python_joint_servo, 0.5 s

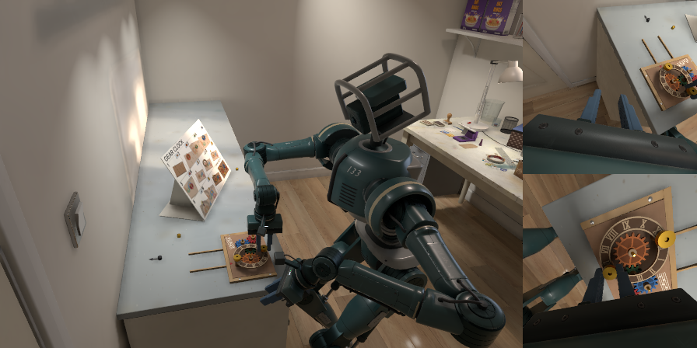R joints 82 13 -88 102 -97 93 4, 381 16 53, 0 -1 -100, 100 -10 0, 23. L joints 17 84 -20 133 -109 51 18, 428 270 114, 58 -34 -74, -51 -86 0, 32. Torso joints 320. Base. Camera 596 892 836, -19 -85 -49, -98 21 2
right.servo_j([1.431, 0.235, -1.530, 1.783, -1.701, 1.617, 0.073])
right.gripper.move(0.023)
left.servo_j([0.297, 1.467, -0.355, 2.316, -1.894, 0.885, 0.318])
left.gripper.move(0.032)
torso.move(0.320)
base.move(0.000, 0.000, 0.000)

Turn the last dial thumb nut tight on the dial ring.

right.servo_j([1.390, 0.228, -1.488, 1.786, -1.739, 1.660, 1.159])
right.gripper.move(0.019)
left.servo_j([0.296, 1.469, -0.355, 2.316, -1.893, 0.883, 0.318])
